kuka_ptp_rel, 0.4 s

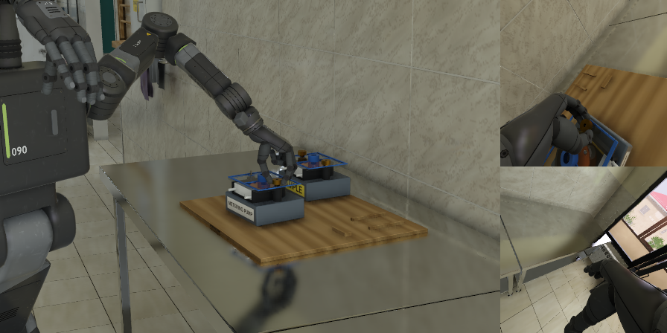R joints 113 42 -66 97 -99 105 -129, 461 -198 452, 0 0 -100, 100 0 0, 96, tips 15 -12 123, 21 106 124, 4 106 125, -13 107 122, -28 104 102. L joints 47 121 -74 125 54 -41 74, 253 564 121, -1 0 -100, -76 -65 1, 17, tips 17 -32 123, 24 -64 125, 6 -64 124, -10 -40 63, -21 -39 57. Torso joints 360. Camera 1436 -937 616, -63 74 -23, 77 64 -2

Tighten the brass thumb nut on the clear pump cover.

R: PTP_REL {A1 -0.01, A2 0.11, A3 0.03, A4 0.07, A5 0.03, A6 -0.01, A7 -0.02}
L: PTP_REL {A1 -11.72, A2 3.45, A3 2.87, A4 -4.74, A5 19.09, A6 19.76, A7 -29.46}
L: GRIP(0.8)
L: SET_thumb({thumb_x -0.4, thumb_y 0.6, thumb_z 0.5})
L: SET_index({index_x -0.3, index_y 0.4, index_z 0.7})
L: SET_middle({middle_x 0.0, middle_y 0.1, middle_z 0.4})
L: SET_ring({ring_x 0.1, ring_y 0.1, ring_z -3.6})
L: SET_little({little_x 0.0, little_y -1.0, little_z -1.8})
